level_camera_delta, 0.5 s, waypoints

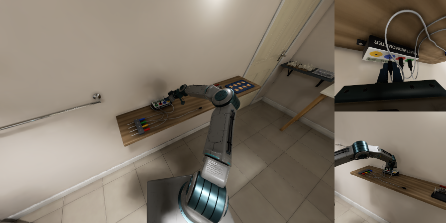R -16 615 772, -66 67 34, -45 1 -89, 11. Base. Camera 685, 0 70 71, 100 0 0

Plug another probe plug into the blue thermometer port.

R500517500500500500489 B500500500
